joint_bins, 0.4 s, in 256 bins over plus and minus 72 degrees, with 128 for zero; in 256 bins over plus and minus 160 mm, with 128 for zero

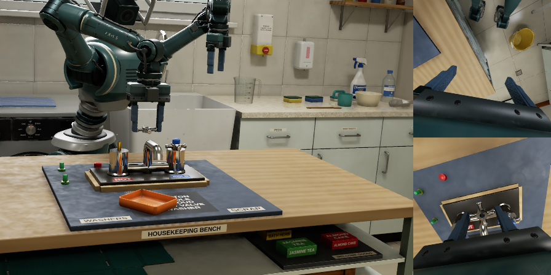R joints -7 127 -9 97 126 -72 51, 379 -495 146, 0 -1 -100, 77 64 -1, 57. L joints 126 10 -95 80 -56 97 -110, 417 -9 278, 0 0 -100, 0 100 0, 110. Torso joints 342. Base. Camera 1015 -1974 458, -29 93 -20, 95 31 6

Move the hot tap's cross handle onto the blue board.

107 138 146 141 130 143 150 109 128 128 128 128 128 128 128 255 128 128 128 128
